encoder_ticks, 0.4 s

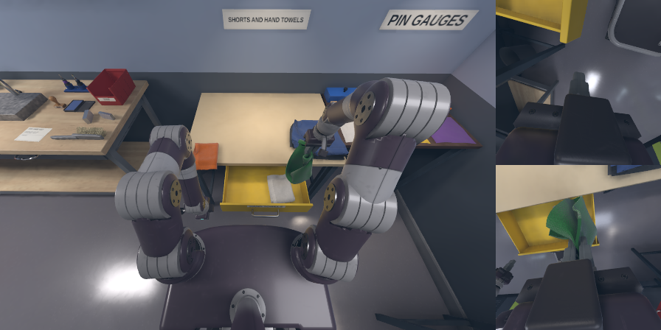R joints 13 25 -1 112 7 36 -18, 460 -263 1035, 14 4 -99, 1 -100 -4, 10. L joints 3 33 54 116 0 -36 -92, 285 202 779, 22 1 -97, -97 -2 -22, 0. Torso joints 730. Base. Head 0 56. Camera 13 0 1593, 56 0 -83, 0 -100 0
2193,2334,2034,3324,2122,2463,1844,10,2085,2424,2659,3367,2047,1643,1000,0,730,0,0,2048,2049,2686

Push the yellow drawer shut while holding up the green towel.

2191,2333,2035,3325,2117,2461,1849,5,1843,2528,2722,3262,2094,1526,1101,0,730,0,0,2048,2049,2686
